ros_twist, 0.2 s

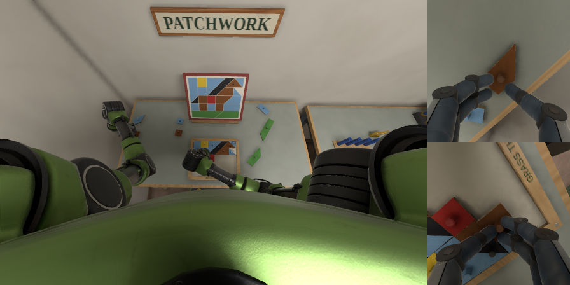R 278 59 847, -9 7 -99, -80 58 12, 1, tips 0 -11 145, 12 11 148, -12 5 145. L 492 508 855, 7 -10 -99, -49 86 -13, 15, tips 0 17 145, 12 -15 146, -12 -16 146. Base. Head -2 69. Camera 89 0 1674, 36 -1 -93, -4 -100 0

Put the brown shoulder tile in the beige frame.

right_twist: {linear: {x: 0.000, y: 0.000, z: 0.000}, angular: {x: 0.00, y: 0.00, z: 0.00}}
right_gripper: {position: 0.000}
right_thumb: {thumb_x: 0.000, thumb_y: 0.000, thumb_z: 0.000}
right_index: {index_x: 0.000, index_y: 0.000, index_z: 0.000}
right_middle: {middle_x: 0.000, middle_y: 0.000, middle_z: 0.000}
left_twist: {linear: {x: 0.004, y: -0.001, z: -0.006}, angular: {x: -0.01, y: 0.02, z: 0.01}}
left_gripper: {position: 0.016}
left_thumb: {thumb_x: 0.000, thumb_y: 0.000, thumb_z: 0.000}
left_index: {index_x: 0.000, index_y: 0.000, index_z: 0.000}
left_middle: {middle_x: 0.000, middle_y: 0.000, middle_z: 0.000}
cmd_vel: {linear: {x: 0.000, y: 0.000}, angular: {z: 0.00}}
head: {pan: 0.00, tilt: 0.00}
